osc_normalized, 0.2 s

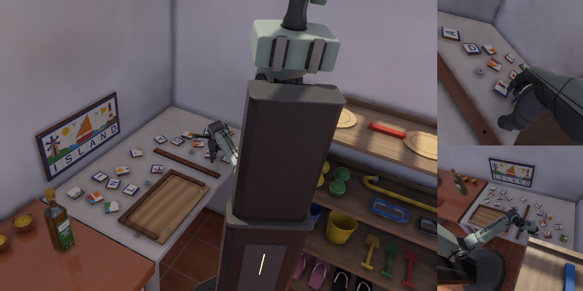R 520 148 68, -1 0 -100, 99 -15 -1, 67, tips 19 13 149, 30 99 150, 8 99 150, -13 48 80. Base. Camera -875 229 1145, 81 -6 -59, -2 -100 8

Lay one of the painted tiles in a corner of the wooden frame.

[0.000, 0.000, 0.000, 0.000, 0.000, 0.000, -0.16, 0.000, 0.000, 0.000, 0.000, 0.000, 0.000, 0.000, 0.000, 0.000, 0.000, 0.000, 0.000, 0.239, 0.000, 0.000]
